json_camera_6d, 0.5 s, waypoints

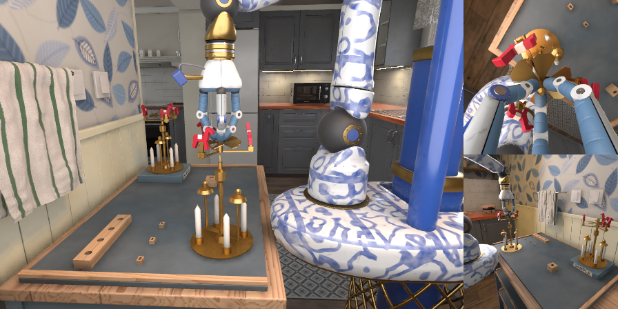R -24 -43 587, 0 97 25, -10 -25 96, 7, tips 0 -11 146, 11 6 146, -9 5 147. Camera 1191, -1 -97 -25
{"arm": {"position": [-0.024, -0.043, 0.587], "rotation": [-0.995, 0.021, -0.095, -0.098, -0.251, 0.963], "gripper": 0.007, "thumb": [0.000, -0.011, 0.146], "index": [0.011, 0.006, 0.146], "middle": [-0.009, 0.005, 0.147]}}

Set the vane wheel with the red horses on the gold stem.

{"arm": {"position": [-0.023, -0.034, 0.591], "rotation": [-0.996, 0.012, -0.091, -0.091, -0.264, 0.960], "gripper": 0.000, "thumb": [0.000, 0.003, 0.139], "index": [-0.010, -0.003, 0.133], "middle": [0.012, -0.004, 0.134]}}
